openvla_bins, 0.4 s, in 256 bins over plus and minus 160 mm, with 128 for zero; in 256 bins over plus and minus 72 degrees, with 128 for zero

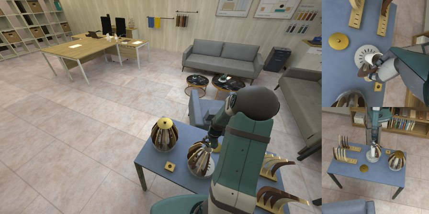R 298 238 840, -33 26 91, 44 89 -10, 5, tips 16 30 124, 16 60 125, 6 41 63. Base. Camera 1820, 0 -75 -66

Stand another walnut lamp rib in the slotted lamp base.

128 129 129 128 128 128 0 128 128 128 128 128 128 128 128 128 128 128 128
